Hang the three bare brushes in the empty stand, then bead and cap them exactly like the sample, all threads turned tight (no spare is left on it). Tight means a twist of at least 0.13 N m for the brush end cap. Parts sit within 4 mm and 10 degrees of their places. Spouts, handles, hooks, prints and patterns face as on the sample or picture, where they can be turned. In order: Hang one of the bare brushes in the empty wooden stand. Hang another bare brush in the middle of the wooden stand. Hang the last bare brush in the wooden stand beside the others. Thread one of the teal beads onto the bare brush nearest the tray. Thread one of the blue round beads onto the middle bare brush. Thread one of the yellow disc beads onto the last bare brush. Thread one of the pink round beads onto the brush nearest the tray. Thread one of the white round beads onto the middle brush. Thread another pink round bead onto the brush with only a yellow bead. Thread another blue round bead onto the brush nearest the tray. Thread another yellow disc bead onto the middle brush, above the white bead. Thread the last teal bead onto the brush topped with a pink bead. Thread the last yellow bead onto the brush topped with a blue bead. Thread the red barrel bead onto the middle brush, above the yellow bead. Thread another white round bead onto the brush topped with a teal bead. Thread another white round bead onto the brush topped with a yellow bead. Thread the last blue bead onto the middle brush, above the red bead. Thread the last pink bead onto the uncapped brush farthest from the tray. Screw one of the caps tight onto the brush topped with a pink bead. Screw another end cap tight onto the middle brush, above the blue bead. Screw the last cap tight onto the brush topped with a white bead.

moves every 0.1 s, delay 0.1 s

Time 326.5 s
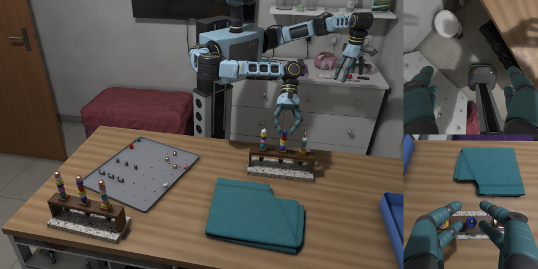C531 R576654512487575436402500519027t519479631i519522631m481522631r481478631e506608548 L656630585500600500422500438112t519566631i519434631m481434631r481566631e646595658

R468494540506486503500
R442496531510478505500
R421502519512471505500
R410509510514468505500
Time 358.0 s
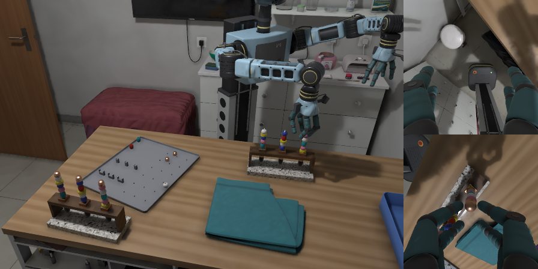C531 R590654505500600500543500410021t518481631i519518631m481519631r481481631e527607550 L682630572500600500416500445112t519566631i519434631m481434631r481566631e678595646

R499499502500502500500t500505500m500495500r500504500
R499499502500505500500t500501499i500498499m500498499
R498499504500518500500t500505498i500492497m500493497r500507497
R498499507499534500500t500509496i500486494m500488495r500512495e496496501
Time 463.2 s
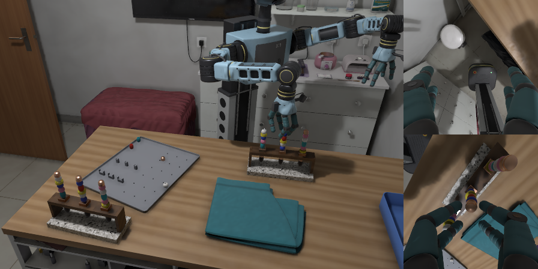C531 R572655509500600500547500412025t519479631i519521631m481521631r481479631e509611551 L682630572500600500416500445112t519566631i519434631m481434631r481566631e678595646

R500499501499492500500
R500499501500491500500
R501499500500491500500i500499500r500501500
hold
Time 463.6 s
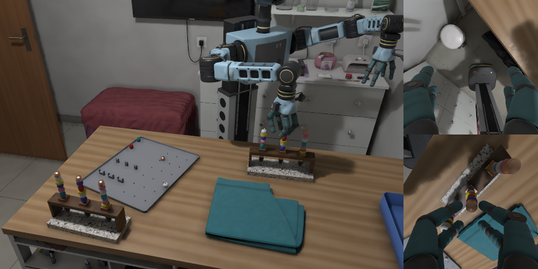C531 R572655509500600500555500416024t519480631i519520631m481520631r481480631e509611551 L682630572500600500416500445112t519566631i519434631m481434631r481566631e678595646

hold
hold
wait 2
R499500501t500510500i500495500m500495500r500505500
hold
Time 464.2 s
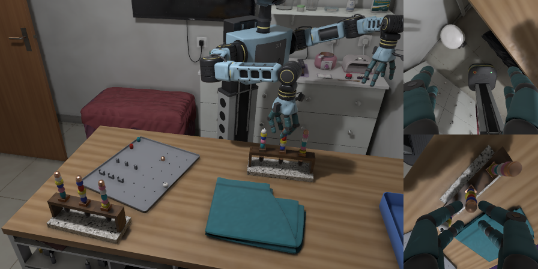C531 R572655508500600500557500418023t519480631i519519631m481520631r481480631e509611551 L682630572500600500416500445112t519566631i519434631m481434631r481566631e678595646

Rt500505500i500495500m500495500r500505500
R499499501500501500500t500499500i500501500m500495500r500505500
Rm500495500r500505500
Rt500504499i500495499m500497499r500503499
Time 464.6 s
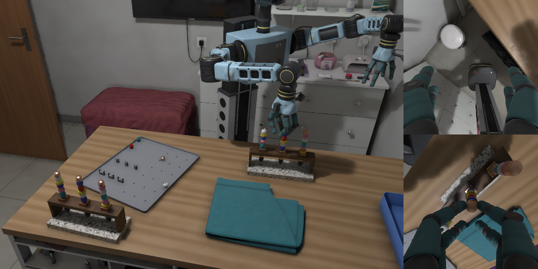C531 R572655508500600500557500418015t519486631i519517632m481514631r481486631e509611551 L682630572500600500416500445112t519566631i519434631m481434631r481566631e678595646

R500499502500502500500t500509497i500487496m500491496r500509496
R500499502500504500500t500514495i500480492m500485493r500515493
R499499503500511500500t500513494i500479491m500485493r500515493
R498499504500519500500t500514494i500479491
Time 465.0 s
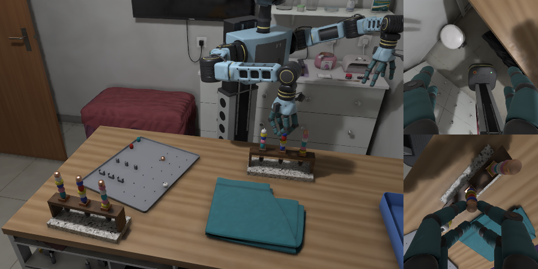C531 R572655508500600500555500417012t519488631i519516631m481506628r481494628e509611551 L682630572500600500416500445112t519566631i519434631m481434631r481566631e678595646

R498499506500529500500
R498499507500536500500
R498499508500541500500e496497502
R499500508500542500500
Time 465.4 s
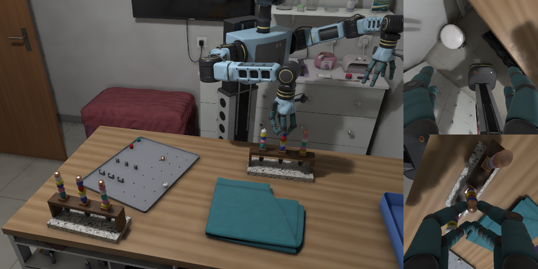C531 R571655509500600500533500405012t518488631i519516631m481506628r481494628e508611551 L682630572500600500416500445112t519566631i519434631m481434631r481566631e678595646

R499500507499538500500t500510497i500483493m500491496r500508496
R500500506500532500500t500506498i500488495m500489495r500511495
R500499505500521500500t500495503i500505503m500505503r500495503
Ri500504503m500504503
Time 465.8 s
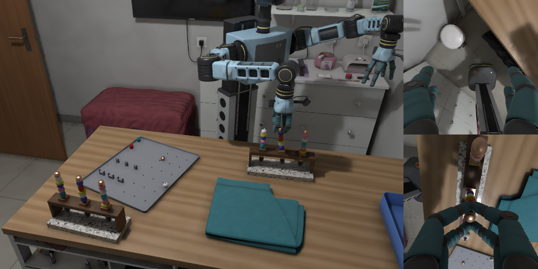C531 R571655511500600500488500401000t519495629i519507629m481506628r481494628e506610552 L682630572500600500416500445112t519566631i519434631m481434631r481566631e678595646

Rt500495502i500503502m500504502
hold
hold
hold
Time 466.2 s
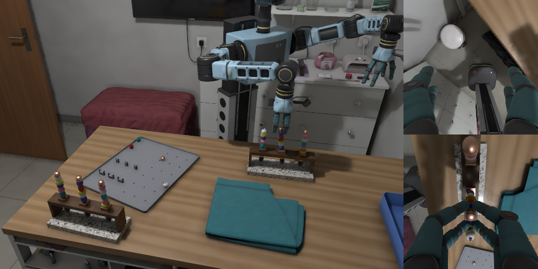C531 R571655512500600500482500402004t519490631i519510631m481510631r481490631e506610552 L682630572500600500416500445112t519566631i519434631m481434631r481566631e678595646

Rt500492500i500508500m500508500r500492500
Rt500491500i500509500m500509500r500491500
R500499501500499500500
hold
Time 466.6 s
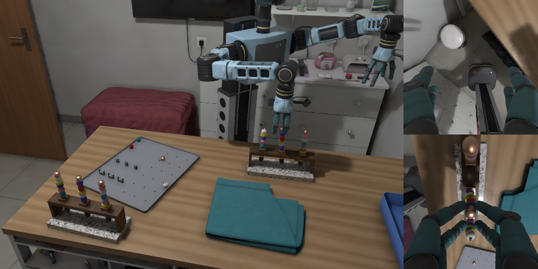C531 R571655512500600500482500402018t519482631i519517631m481517631r481483631e506610552 L682630572500600500416500445112t519566631i519434631m481434631r481566631e678595646

hold
R500499501500499500500
R500500501500498500500
R499500501500495500500
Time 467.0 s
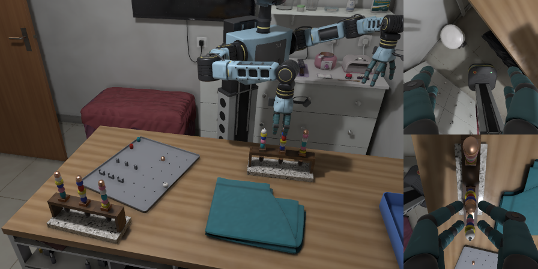C531 R571655512500600500483500402022t519481631i519519631m481519631r481481631e507610552 L682630572500600500416500445112t519566631i519434631m481434631r481566631e678595646

R499500499500485500500
R499499497500475500500
R500499495500467500500
R500499496500466500500
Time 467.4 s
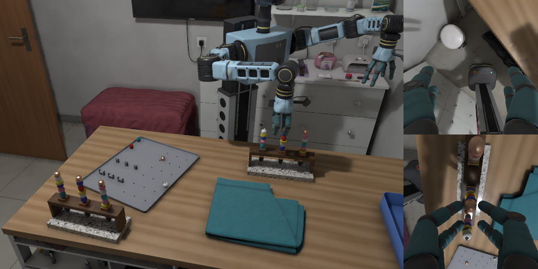C531 R571655511500600500499500400022t519481631i519519631m481519631r481481631e507611552 L682630572500600500416500445112t519566631i519434631m481434631r481566631e678595646

R500499497500475500500
hold
hold
R500500501499498500500
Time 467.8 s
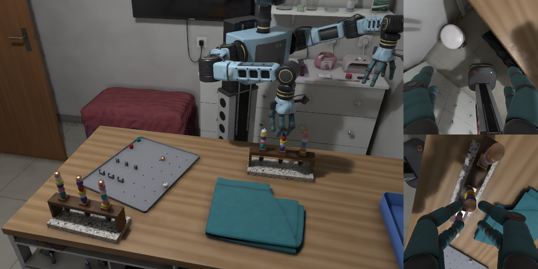C531 R571655510500600501524501403022t519481631i519519631m481519631r481481631e508611552 L682630572500600500416500445112t519566631i519434631m481434631r481566631e678595646

hold
hold
R500499502t500506500i500495500m500495500r500505500
R500499502500501500500
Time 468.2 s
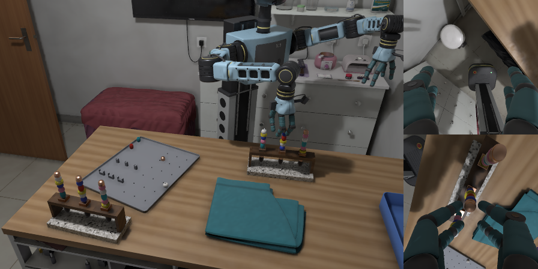C531 R571655510500600500526500404022t519481631i519519631m481519631r481481631e508611552 L682630572500600500416500445112t519566631i519434631m481434631r481566631e678595646

Rt500505500i500495500m500495500r500505500
R500499502t500502499i500496499m500497499r500503499
R500499502500502500500t500507496i500489495m500491496r500509496
R500499502500503500500t500512495i500482492m500485493r500515493
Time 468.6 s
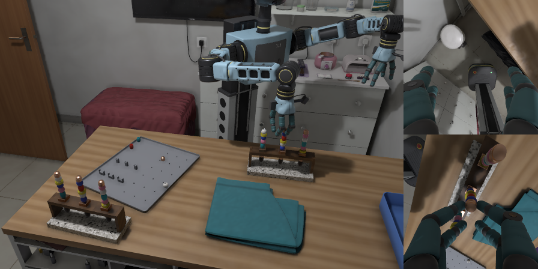C531 R571655510500600500526500403015t519485632i519516632m481514631r481486631e508611552 L682630572500600500416500445112t519566631i519434631m481434631r481566631e678595646

R500499503500508500500t500512495i500481491m500485493r500515493
R499499504500513500500t500513495i500481492m500489495r500511495
R499499504500516500500
R499499504500516500500t500510496i500484493m500494497r500507497
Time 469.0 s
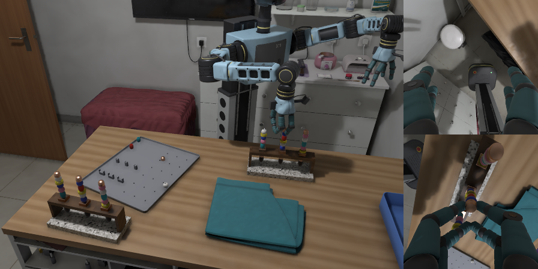C531 R571655510500600500519500402012t519487630i519514631m481506627r481494627e507611552 L682630572500600500416500445112t519566631i519434631m481434631r481566631e678595646

R499499503500511500500t500506498i500489496m500499500r500501500
Rt500505499i500491497m500501501r500499501
R500499502
hold
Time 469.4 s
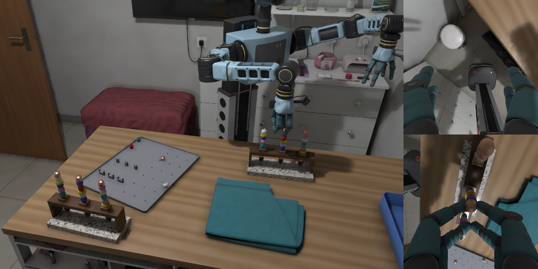C531 R571655511500600500505500400013t518486631i519515631m481507628r481493628e507611552 L682630572500600500416500445112t519566631i519434631m481434631r481566631e678595646

hold
hold
R500499502500507500500t500507497i500489496m500498499r500502499
R500499504500514500500m500497499r500503499
R500499505500522500500
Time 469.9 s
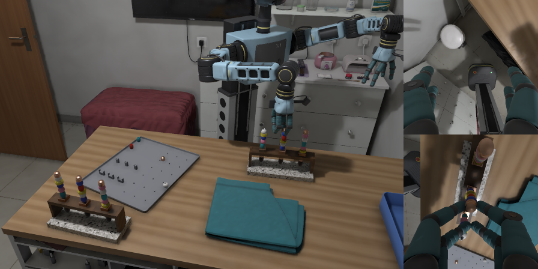C531 R571655511500600500502500400012t518487631i519515631m481507628r481493629e507611552 L682630572500600500416500445112t519566631i519434631m481434631r481566631e678595646

R500499506499527500500
R500499506499527500500
R501499505500523500500
R501499504500515500500
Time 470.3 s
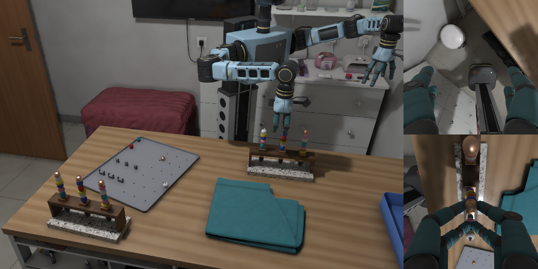C531 R571655512500600500475500403012t518487631i519515631m481507628r481493629e506611552 L682630572500600500416500445112t519566631i519434631m481434631r481566631e678595646

Rt501507497i500487495m500497498r500504498
Rt500505498i500490496r500502498
Rt500506498i500490496r500503498
Rm500497499r500503499
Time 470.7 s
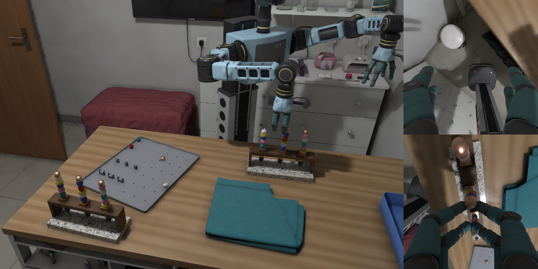C531 R571655513500600500466500406009t518488630i519513630m481507628r481493628e506611552 L682630572500600500416500445112t519566631i519434631m481434631r481566631e678595646

hold
Rt500505498i500492497m500498499r500503499
Rt500502499i500497499m500499499r500501499
Rt500499500i500501500m500501500r500499500
Rt500497500i500503500m500503500r500496500
Rt500496500i500504500m500504500r500495500
R500499501500499500500
Rt500498500
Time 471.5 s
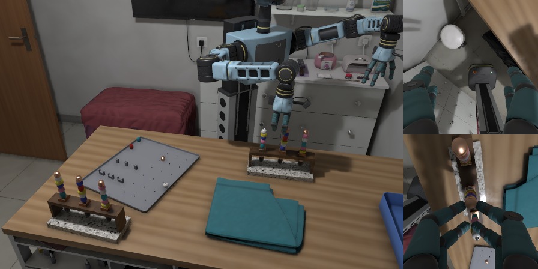C531 R571655513500600500466500406016t518484630i519516631m481510628r481490628e506611552 L682630572500600500416500445112t519566631i519434631m481434631r481566631e678595646

R499499501500498500500
R499499501500496500500m500501500
R499499499500486500500t500499500i500501500m500504501r500496501e502497500
R499499497500475500500t500498500m500506502r500495502
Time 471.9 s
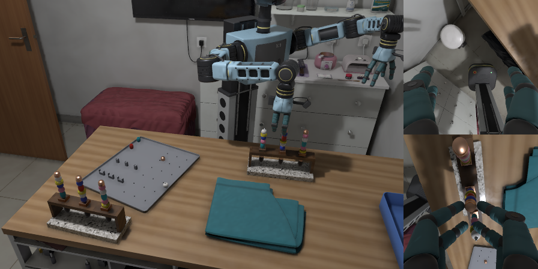C531 R571655513500600500469500405019t518483630i519518631m481512628r481488628e506611552 L682630572500600500416500445112t519566631i519434631m481434631r481566631e678595646

R499499496500468500500i500501500m500506502r500494502
R499500496500467500500t500499501m500505502
R499500497500475500500i500501500r500497501
Rr500498501
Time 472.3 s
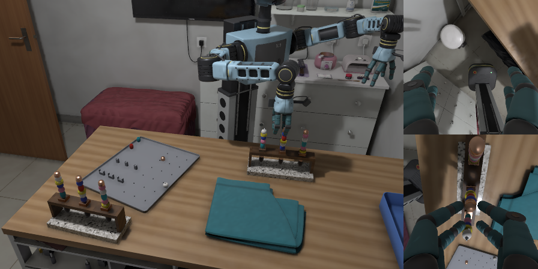C531 R571655511500600500496500400021t518481631i519518631m481517630r481483630e507611552 L682630572500600500416500445112t519566631i519434631m481434631r481566631e678595646

hold
hold
hold
hold
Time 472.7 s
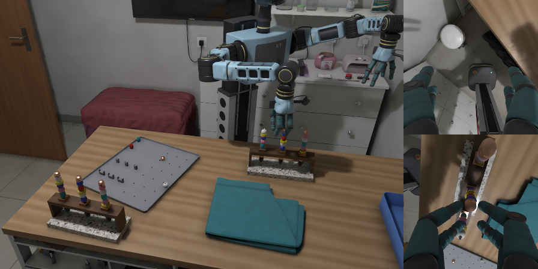C531 R571655510500600500509500400022t518481631i519519631m481519631r481481631e507611552 L682630572500600500416500445112t519566631i519434631m481434631r481566631e678595646

R500499502t500506500i500496500m500496500r500505500
hold
R500499502500501500500t500506499i500496500m500496500r500505500
R500499502t500502499i500496500m500496500r500505500
R500499502500502500500i500501500m500496500r500504500
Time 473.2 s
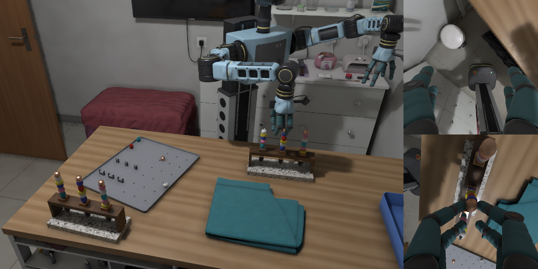C531 R571655511500600500508500400014t518486631i519517631m481514631r481486631e507611552 L682630572500600500416500445112t519566631i519434631m481434631r481566631e678595646

R500499502500504500500m500496500
R500499503499508500500t500508497i500488496m500491496r500510496
R500499504499512500500t500515494i500475489m500481490r500520489
R500499504500518500500t500520490i500468482m500474484r500527483
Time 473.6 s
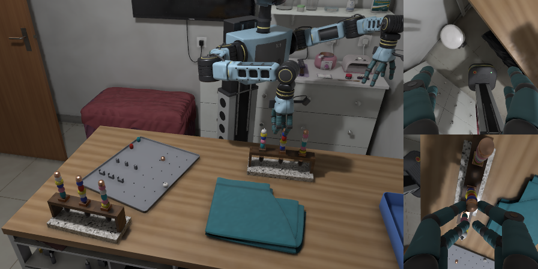C531 R571655511500600500503500400012t518488630i519516631m481508629r481493629e507611552 L682630572500600500416500445112t519566631i519434631m481434631r481566631e678595646

R500499505500521499500i500470483m500479487r500522486
R501499505500521499500t500520490i500470483m500479487
R501499505500518500500
R500499503500512500500
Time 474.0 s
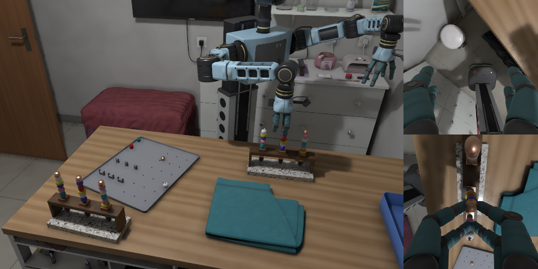C531 R571655512500600500482500402010t518488630i519515631m481506628r481495628e506611552 L682630572500600500416500445112t519566631i519434631m481434631r481566631e678595646

R500499502500507500500
R500499502
hold
hold
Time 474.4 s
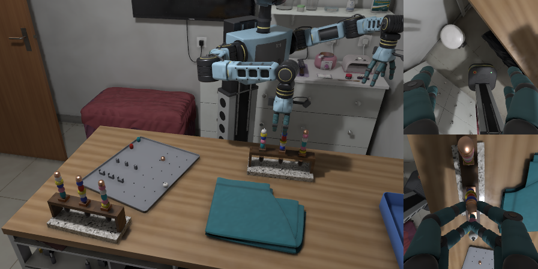C531 R571655512500600500474500403010t518488630i519515631m481506628r481495628e506611552 L682630572500600500416500445112t519566631i519434631m481434631r481566631e678595646

hold
R500499502500504500500t501523488i500465478m500475483r500525482
R500499503500508500500t501527484i500460471m500469476r500531476
R500499503500511500500t501528483i500459470m500468475r500532474
R500499503500511500500
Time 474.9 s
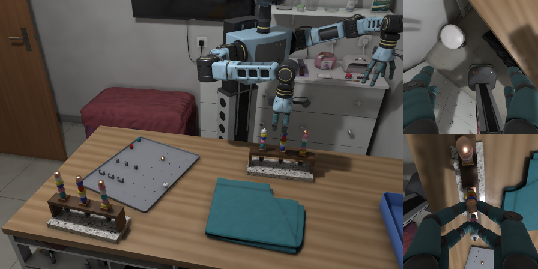C531 R571655513500600500470500405010t518489630i519515631m481505628r481496628e506611552 L682630572500600500416500445112t519566631i519434631m481434631r481566631e678595646

R500499503500508500500
R500499502500505500500
Rt500519488i500470477m500469476r500531475
Rt500494504i500505504m500505503r500494503
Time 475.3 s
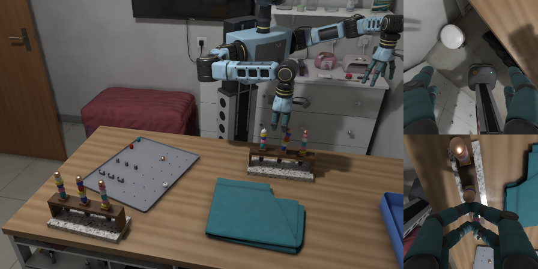C531 R571655513500600500462500407000t518496627i519505627m481505628r481496628e506611552 L682630572500600500416500445112t519566631i519434631m481434631r481566631e678595646

Rt500501500i500493498m500492497r500508497
Rt500511495i500480489m500479488r500521488
Rt500498502i500501501m500501501r500499501
Rt500499501i500499500m500499500r500501500
Rt500496501i500504501m500503501r500497501
Rt500491501i500509501m500508501r500491501
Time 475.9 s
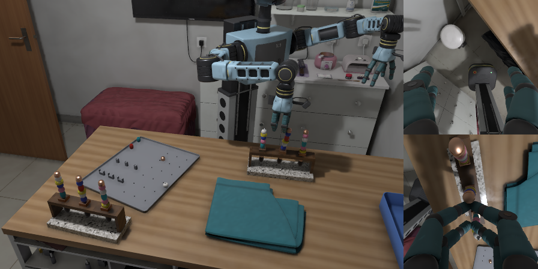C531 R571655513500600500462500408000t518492630i519507629m481507630r481494630e506611552 L682630572500600500416500445112t519566631i519434631m481434631r481566631e678595646

R500499501500499500500t500489501i500512501m500512501r500488501
Ri500510501m500510501r500489501
Ri500506501
R500499502500499500500
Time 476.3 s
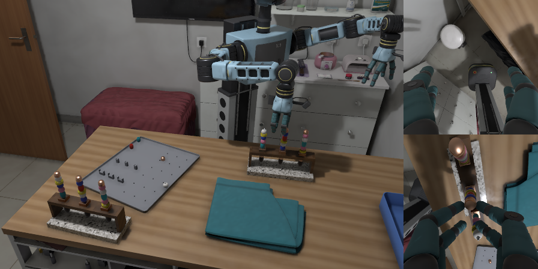C531 R571655513500600500462501407020t518482631i519518631m481518631r481482631e506611552 L682630572500600500416500445112t519566631i519434631m481434631r481566631e678595646

Rr500499500
R500499501500498500500
R499500501500498500500
R499500500500493500500
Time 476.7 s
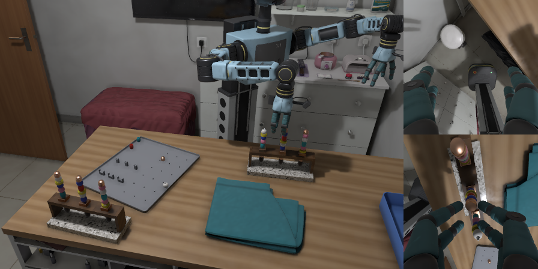C531 R571655513500600501463501407022t518481631i519519631m481519631r481481631e506611552 L682630572500600500416500445112t519566631i519434631m481434631r481566631e678595646

R499500498500482500500
R499499497500470500500
R499499495500463500500
R499499496500464500500
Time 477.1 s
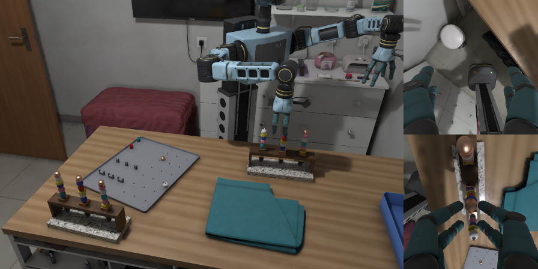C531 R571655512500600501478501403022t518481631i519519631m481519631r481481631e506611552 L682630572500600500416500445112t519566631i519434631m481434631r481566631e678595646

R499499497499475500500
R500499499499486500500
hold
R500499501500498500500
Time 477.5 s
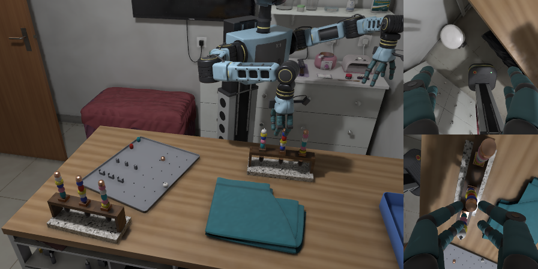C531 R571655511500600500510500400022t518481631i519519631m481519631r481481631e507612552 L682630572500600500416500445112t519566631i519434631m481434631r481566631e678595646

hold
hold
Rt500504500i500495500m500495500r500505500
hold
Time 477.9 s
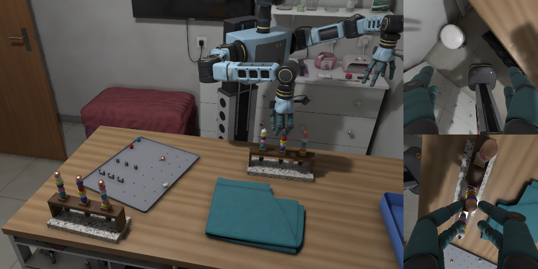C531 R571655511500600500511500401022t518481631i519519631m481519631r481481631e507612552 L682630572500600500416500445112t519566631i519434631m481434631r481566631e678595646

R500500501500501500500t500504500i500495500r500505500
Rt500504500i500495500m500495500r500505500
Rt501500500i500500499m500495500r500505500
R500499502t500510495i500483492m500484493r500516493
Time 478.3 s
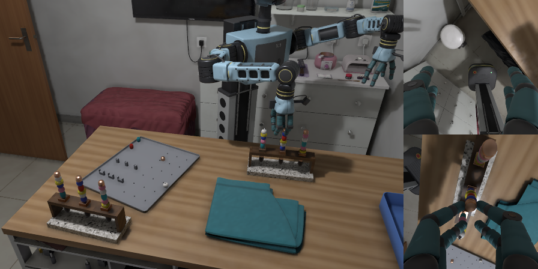C531 R571655510500600501510501401014t518485631i519515632m481513631r481487631e507612552 L682630572500600500416500445112t519566631i519434631m481434631r481566631e678595646

R500499502500501500500t500521489i500467481m500471482r500529482
Rt500528483i500458469m500465471r500536471
Ri500459470m500469475r500531475
R500499502500502500500t500527484m500469475r500531475
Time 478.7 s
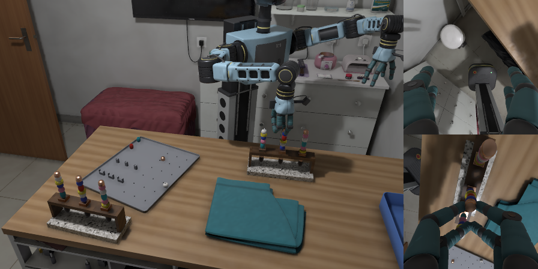C531 R571655510500600501509501400010t518487629i519513630m481505627r481495628e507612552 L682630572500600500416500445112t519566631i519434631m481434631r481566631e678595646

R500499503500506500500
R500499503500511500500
R500499504500517500500
R500499505500521500500
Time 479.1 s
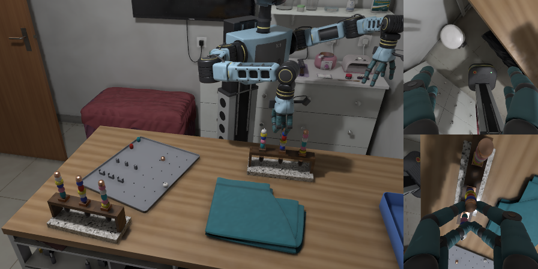C531 R571655511500600501499501400010t518487629i519513630m481505627r481495628e507612552 L682630572500600500416500445112t519566631i519434631m481434631r481566631e678595646

R500499505500520500500
R500499505500517500500
R500499504500511500500
hold
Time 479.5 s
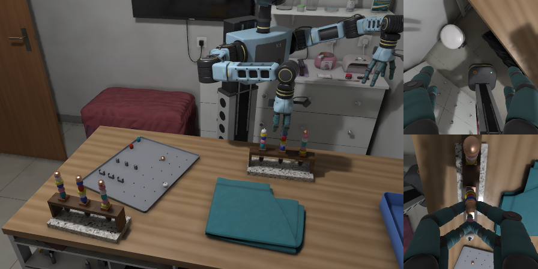C531 R571655512500600501482501402010t518487629i519513630m481505627r481495628e507612552 L682630572500600500416500445112t519566631i519434631m481434631r481566631e678595646

R500499502500503500500
hold
hold
hold
